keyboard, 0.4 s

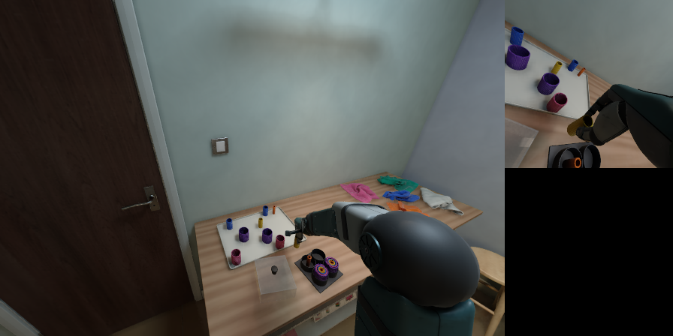R 201 607 531, 0 100 3, 8 -3 100, 11, tips 15 30 124, 15 66 125, 6 45 64. Base. Camera 1530, 0 44 90, 100 0 0

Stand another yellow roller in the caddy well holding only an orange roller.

> d41 s31 e5 x11
